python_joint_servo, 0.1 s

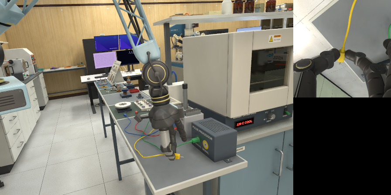R joints 36 45 -3 117 -5 10 -68, 520 -397 940, 7 -13 -99, 82 57 -2, 8, tips 0 -16 175, 30 94 176, 0 15 177, -30 101 174. Torso joints 680. Camera 99 -828 1308, 59 76 -27, 78 -62 -8
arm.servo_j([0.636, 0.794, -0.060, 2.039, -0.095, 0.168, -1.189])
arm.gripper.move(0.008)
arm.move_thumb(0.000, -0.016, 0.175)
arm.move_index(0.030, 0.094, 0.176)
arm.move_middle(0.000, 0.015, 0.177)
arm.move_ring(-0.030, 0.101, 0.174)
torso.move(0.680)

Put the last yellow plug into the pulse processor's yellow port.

arm.servo_j([0.670, 0.802, 0.000, 2.005, -0.160, 0.184, -1.276])
arm.gripper.move(0.000)
arm.move_thumb(0.000, 0.012, 0.160)
arm.move_middle(0.000, -0.028, 0.150)
arm.move_ring(-0.030, 0.097, 0.176)
